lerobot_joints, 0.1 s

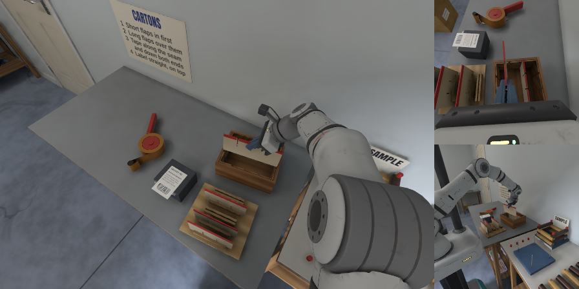R joints -97 52 72 42 59 75, -151 664 197, -58 1 -81, 2 100 0, 2. Torso joints 544. Base. Head 111 53. Camera -103 220 786, -21 56 -80, 93 36 0
{"j1.pos": -97.0, "j2.pos": 51.6, "j3.pos": 72.0, "j4.pos": 42.2, "j5.pos": 58.7, "j6.pos": 74.9, "grip.pos": 2, "t1.pos": 543.8, "forward.pos": 0.0, "left.pos": 0.0, "turn_left.pos": 0.0, "pan.pos": 111.0, "tilt.pos": 53.5}

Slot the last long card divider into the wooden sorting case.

{"j1.pos": -96.7, "j2.pos": 53.0, "j3.pos": 69.4, "j4.pos": 41.9, "j5.pos": 59.5, "j6.pos": 75.3, "grip.pos": 0, "t1.pos": 543.9, "forward.pos": 0.2, "left.pos": 0.0, "turn_left.pos": 0.0, "pan.pos": 111.0, "tilt.pos": 53.5}
